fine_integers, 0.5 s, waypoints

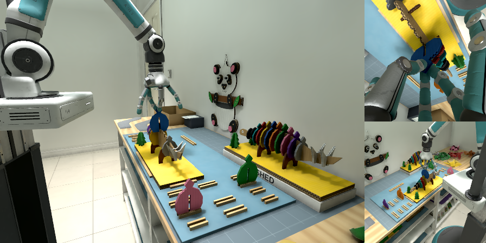R 438 168 240, 3 2 -100, -30 95 1, 2, tips 0 -9 146, 89 -29 145, 6 7 147, -6 7 147, -89 -29 145. Base. Camera 435 -670 371, 12 97 -22, 99 -13 -1
43752,16840,24006,-4762,30669,295,206,0,-890,14592,8874,-2872,14489,594,725,14653,-552,688,14662,-8889,-2901,14473,0,0,0

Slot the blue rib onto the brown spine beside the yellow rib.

43823,16809,22616,-4763,30676,293,926,100,1310,13092,8871,-2869,14489,-607,-575,13553,1048,-1313,12862,-8854,-2894,14487,5,3,0
